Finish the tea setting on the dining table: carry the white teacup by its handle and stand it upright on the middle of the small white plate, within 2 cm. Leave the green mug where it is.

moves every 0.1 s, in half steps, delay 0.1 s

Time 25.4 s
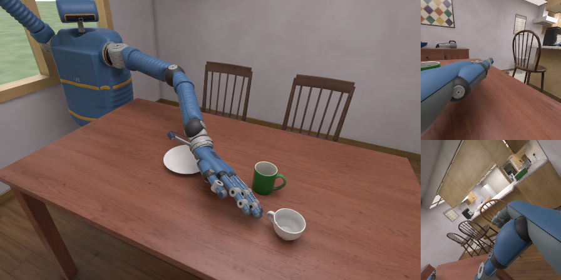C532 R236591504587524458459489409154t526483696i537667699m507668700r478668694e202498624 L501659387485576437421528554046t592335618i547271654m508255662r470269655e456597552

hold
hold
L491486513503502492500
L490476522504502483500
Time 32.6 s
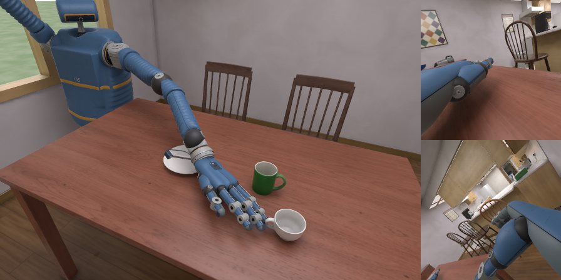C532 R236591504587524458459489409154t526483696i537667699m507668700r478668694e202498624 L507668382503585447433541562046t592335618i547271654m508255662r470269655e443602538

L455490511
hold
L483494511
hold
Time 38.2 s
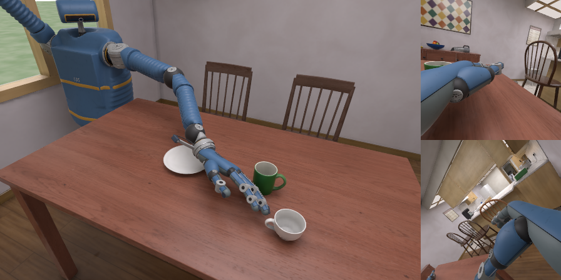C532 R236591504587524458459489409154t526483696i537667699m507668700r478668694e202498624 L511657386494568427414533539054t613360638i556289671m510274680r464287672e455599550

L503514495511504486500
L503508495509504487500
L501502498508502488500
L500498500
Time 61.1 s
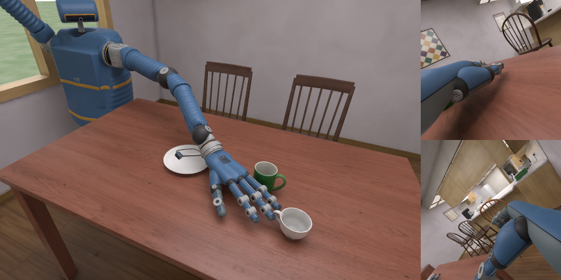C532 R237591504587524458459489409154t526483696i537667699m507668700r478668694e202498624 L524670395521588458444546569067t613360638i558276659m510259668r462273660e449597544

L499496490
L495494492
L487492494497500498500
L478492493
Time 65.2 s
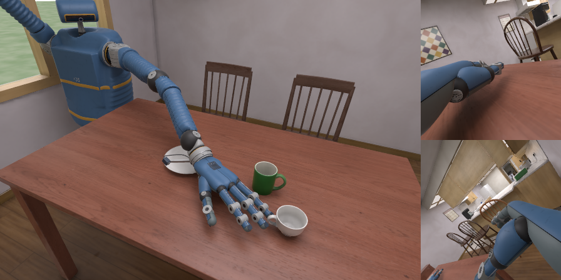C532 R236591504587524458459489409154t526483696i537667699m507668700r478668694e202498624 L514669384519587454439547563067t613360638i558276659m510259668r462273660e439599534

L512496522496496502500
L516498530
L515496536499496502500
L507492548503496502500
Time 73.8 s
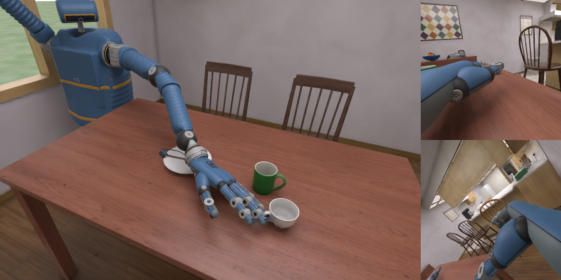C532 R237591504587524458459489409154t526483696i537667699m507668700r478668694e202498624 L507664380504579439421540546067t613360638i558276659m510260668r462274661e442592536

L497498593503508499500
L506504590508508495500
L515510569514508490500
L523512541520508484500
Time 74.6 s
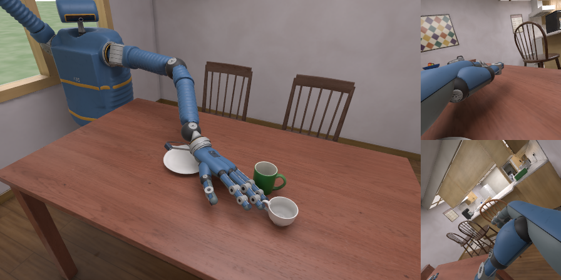C532 R236591504587524458459489409154t526483696i537667699m507668700r478668694e202498624 L512667397511584448430544556067t613360638i558276659m510260668r462274661e457588553

L507502504511514479500
L487502508505514484500
R499496504 L471500498502514489500
L463498483502514494500
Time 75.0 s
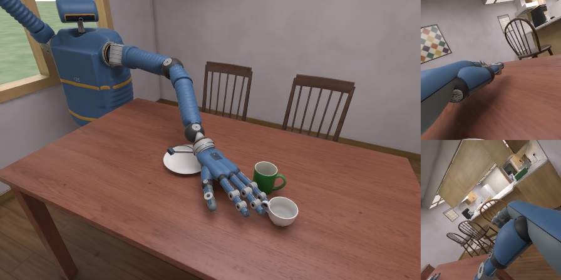C532 R236591504587524458459489409154t526483696i537667699m507668700r478668694e202498624 L514669397517587453441547566067t613360638i558276659m510260668r462274661e455587550

L469498478499512497500
hold
L491496496
R499496504
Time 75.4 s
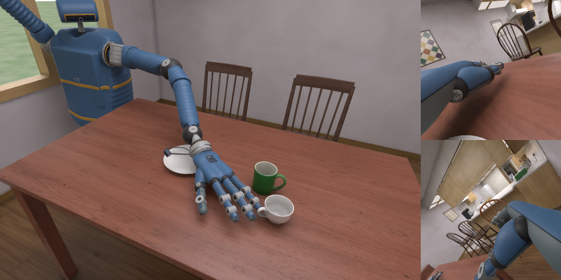C532 R236591504587524457459489410154t526483696i537667699m507668700r478668694e202498624 L509670393516587453447548570067t613360638i558276659m510260668r462274660e453588547

hold
hold
L485486497495490511500
L475480491488480523500
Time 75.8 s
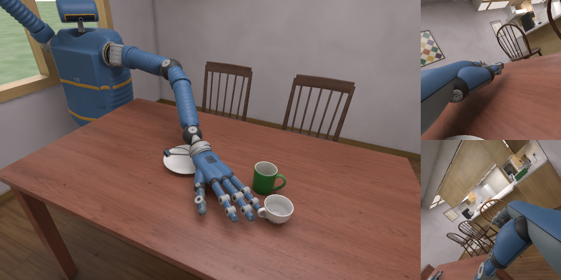C532 R237591504587524458459489409154t526483696i537667699m507668700r478668694e202498624 L509670393516586452447548570067t613360638i558276659m510260668r462274660e453588547

L468474479482472531500
L475476472479470532500
L482476465479470532500
L486478467479470529500
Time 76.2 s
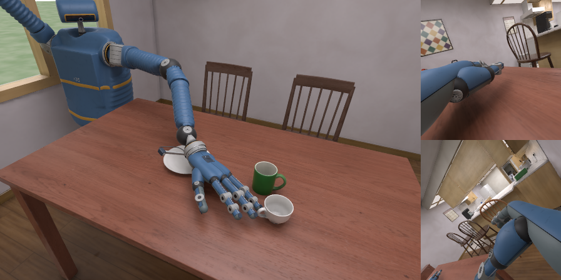C532 R236591504587524458459489409154t526483696i537667699m507668700r478668694e202498624 L505667390510584447432545558067t613360638i558276659m510260668r462274660e452588546

L484480487483478522500
L481484519490486512500
L486486555
L490490577
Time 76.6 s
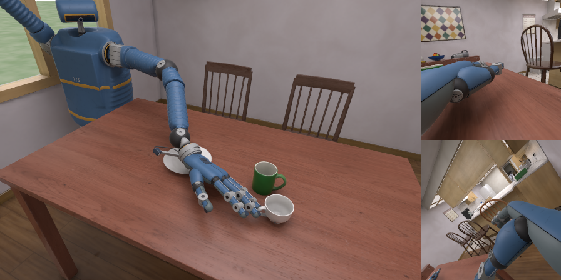C532 R237591504587524458459489409154t526483696i537667699m507668700r478668694e202498624 L502664387507579440418539542067t613360638i558276659m510260668r462274660e452588546

L501496582503502499500
L511502571509504497500
L519504548517506489500
L523504527521510483500
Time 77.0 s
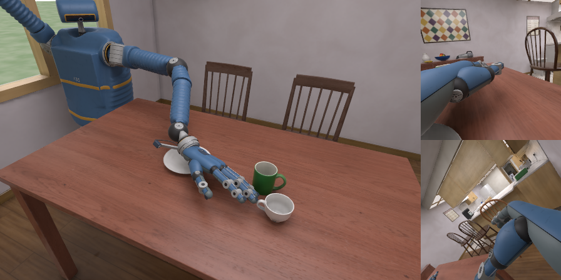C532 R237591504587524458459489409154t526483696i537667699m507668700r478668694e201498624 L502663397509579440418541541067t613360638i558276659m510260668r462274660e460589557

L530504510524514478500
R499498502 L531504504525516476500
L529506507522520474500
L522508517519522474500
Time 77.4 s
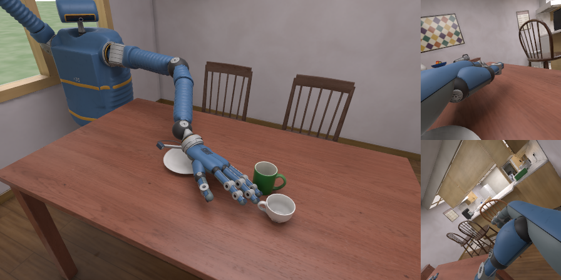C532 R236591504587524458459489409154t526483696i537667699m507668700r478668694e202498624 L507666400514585449426543552067t613361638i558276659m510260668r462274660e460589557

L505508518513524480500
L483506511507524485500
L467502493501524491500
L461500479498522496500
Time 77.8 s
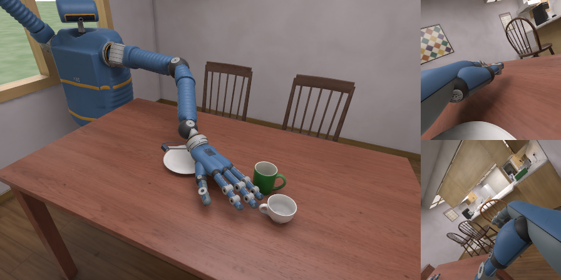C532 R237591504587524458459489409154t526483696i537667699m507668700r478668694e201498624 L509668402518587455440546565067t613360638i558276659m510260668r462274660e461589558

L470498480
hold
R501496503 L493494500500502500500
hold
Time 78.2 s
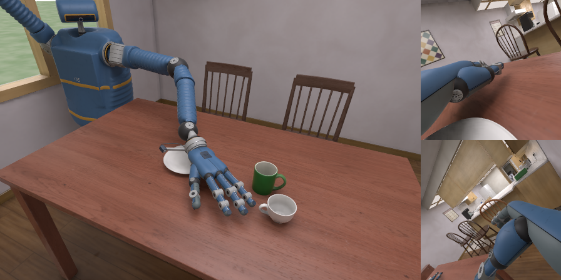C532 R236591504587524458459489409154t526483696i537667699m507668700r478668694e201498624 L504669399515587453447547570067t613361638i558276659m510260668r462274660e460589557

hold
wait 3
L499492504
L501490503
hold
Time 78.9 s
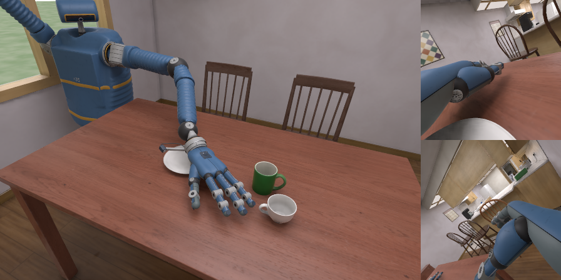C532 R236591504587524458459489409154t526483696i537667699m507668700r478668694e201498624 L504669399515587453447547571067t613360638i558276659m510260668r462274660e460589557

hold
hold
L503494495496486507500
L511494483490474515500
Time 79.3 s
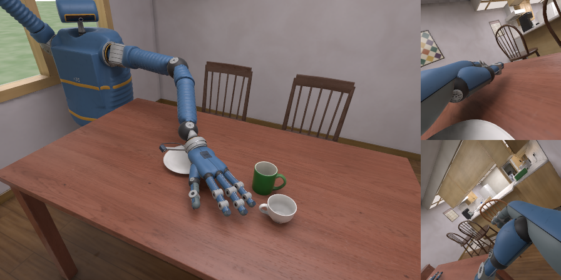C532 R236591504587524458459489409154t526483696i537667699m507668700r478668694e201498624 L504668398515587453447547570067t613361638i558276659m510260668r462274660e459589556

L517490463487464520500
L520488447486462522500
L516482432485462519500
L510480430485462516500
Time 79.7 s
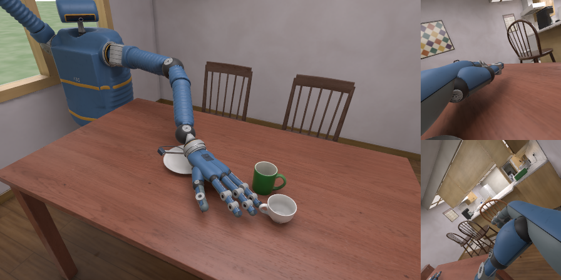C532 R236591504587524457459489410154t526483696i537667699m507668700r478668694e202498624 L507668393514586450432545558067t613360638i558276659m510260668r462274660e453587548

L501482448487468508500
L496486476492472502500
R499496504e509506487 L491490513497476498500
L488490540499478497500
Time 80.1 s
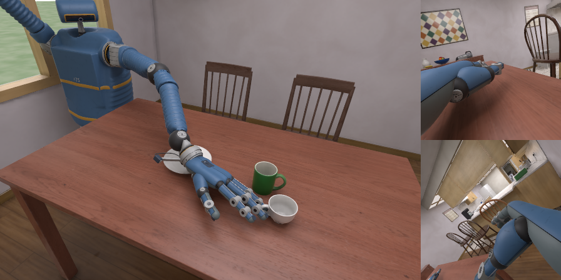C532 R236591504587524457459489410154t526483696i537667699m507668700r478668694e202498624 L509667383516584448419541542067t613361638i558276659m510260668r462274661e439590533

L489490550498480499500
L494492546500482500500e515494514
L498498539507490497500
L502500530515498495500
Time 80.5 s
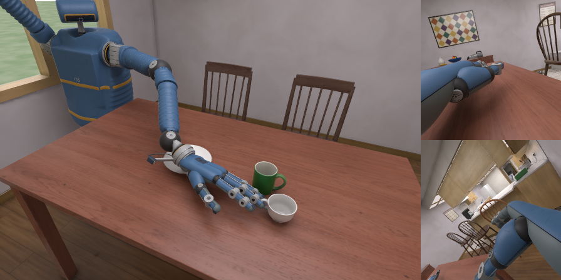C532 R236591504587524458459489409154t526483696i537667699m507668700r478668694e202498624 L508665389524582448415543530067t613361638i558276659m510260668r462274661e442587536

R499498502 L505500518520504491500
L510498507522506488500
L511500498523510486500
L513502499523512484500
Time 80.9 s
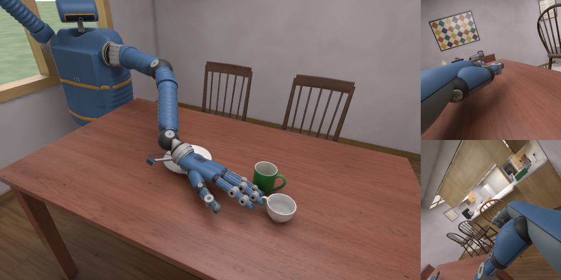C532 R236591504587524458459489409154t526483696i537667699m507668700r478668694e202498624 L509667392528586457417544535067t613361638i558276659m510260668r462274661e441586535

L513504502520516484500
L513504506517520485500
L506500513507526490500
L497496519499530494500
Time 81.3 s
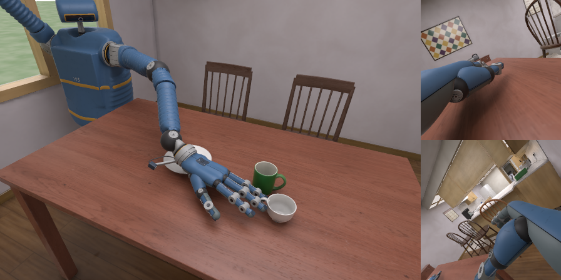C532 R236591504587524458459489409154t526483696i537667699m507668700r478668694e202498624 L512669392531588464424545546067t613361638i558276659m510260668r462274661e439588534

L491494525493536500500
L484494525492540505500
L482496524493542507500
L481496521493540507500
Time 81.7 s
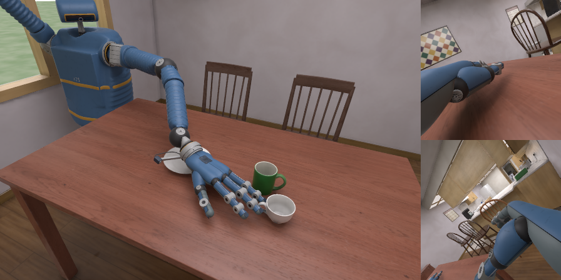C532 R236591504587524458459489409154t526483696i537667699m507668700r478668694e202498624 L511668394526587458435548559067t613360638i558276659m510260668r462274661e449586543

L486496517494530506500
hold
hold
hold
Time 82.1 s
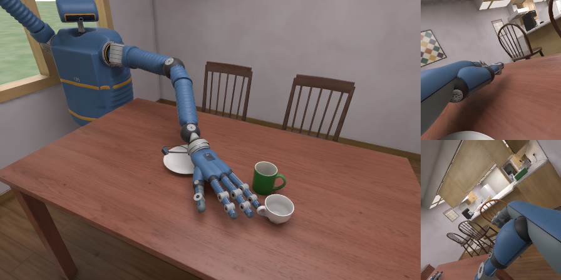C532 R236591504587524458459489409154t526483696i537667699m507668700r478668694e202498624 L508669395516586452446548569067t613361638i558276659m510260668r462274661e456588551

hold
hold
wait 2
L500494507
hold
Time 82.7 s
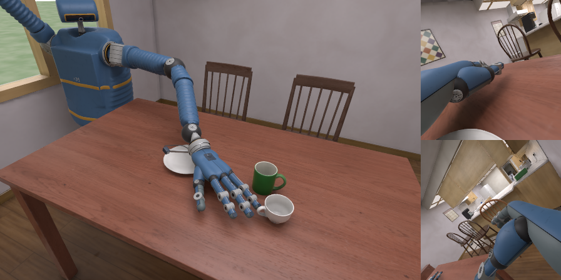C532 R236591504587524458459489409154t526483696i537667699m507668700r478668694e202498624 L508669396515586452446548569067t613361638i558276659m510260668r462274661e456588552

hold
hold
L494492487495488511500
L489490469490476520500
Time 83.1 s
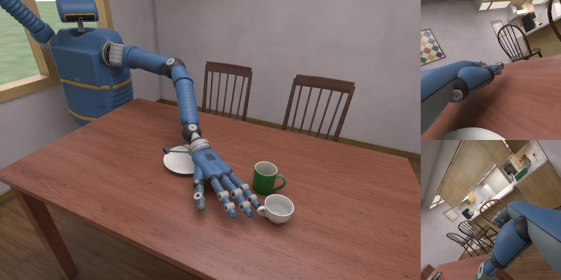C532 R236591504587524458459489409154t526483696i537667699m507668700r478668694e202498624 L508669396515586452446548569067t613361638i558276659m510260668r462274661e457588552

L486486452485468526500
L486482445483464527500
L488478442481464526500
L487476446480464523500
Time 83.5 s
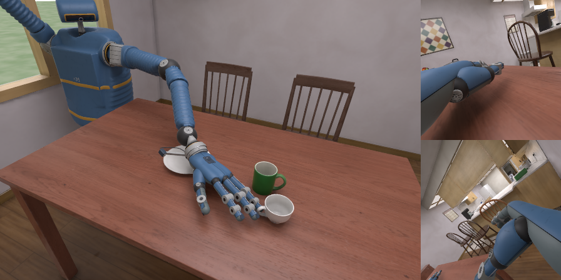C532 R236591504587524457459489410154t526483696i537667699m507668700r478668694e202498624 L506668389511585448431544557067t613361638i558276659m510260668r462274661e450588544

L487482472485472516500
L486486503491482506500
R499496504 L487490542496488502500
L488490566498492499500
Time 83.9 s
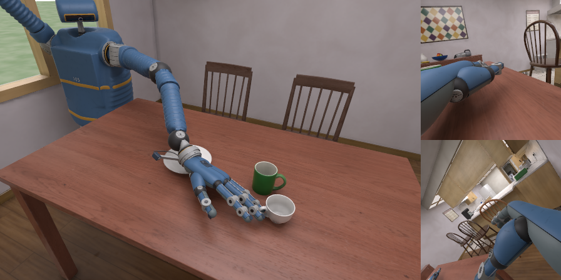C532 R236591504587524458459489409154t526483696i537667699m507668700r478668694e202498624 L505666382510581443417539541067t613361638i558276659m510260668r462274661e442589536

L493492577500492500500
L500496574502494501500
L506502554507498500500
L510504535515502495500
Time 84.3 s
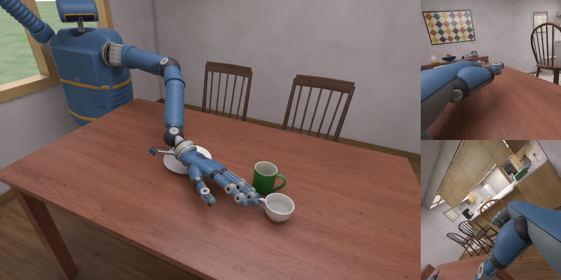C532 R236591504587524458459489409154t526483696i537667699m507668700r478668694e202498624 L504664392516580442416542535067t613361638i558276659m510260668r462274661e452586547

L515504514522506488500
L518502502525508483500e469500463
L521504497526512479500e462500456
L521506497527514477500e460504452
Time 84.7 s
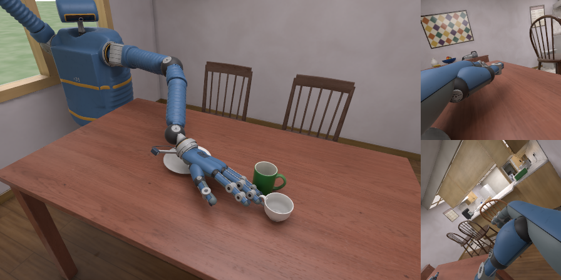C532 R236591504587524458459489409154t526483696i537667699m507668700r478668694e202498624 L507666396519585451420543542067t613361638i558276659m510260668r462274661e452586547

L521508504524514478500
L514506511518516480500
L502502516509518487500
L489498514500522493500
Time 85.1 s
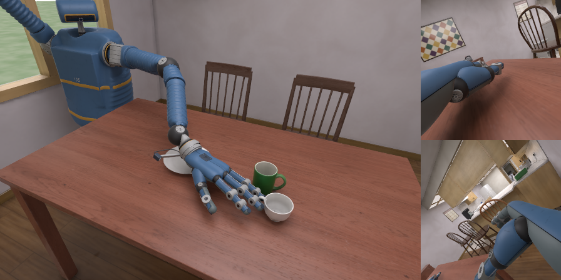C532 R237591504587524458459489409154t526483696i537667699m507668700r478668694e202498624 L511669397525588460429545554067t613361638i558276659m510260668r462274661e451586545

L481496511496526499500
L480496509494528501500
L484496506495530504500
L486496503495530504500
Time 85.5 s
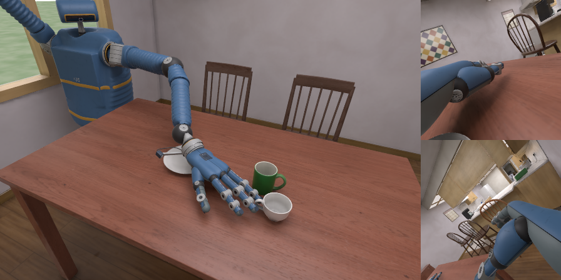C532 R236591504587524458459489409154t526483696i537667699m507668700r478668694e202498624 L508669397522587457437547562067t613361638i558276659m510260668r462274661e455587550

hold
L495494504496512502500
hold
hold
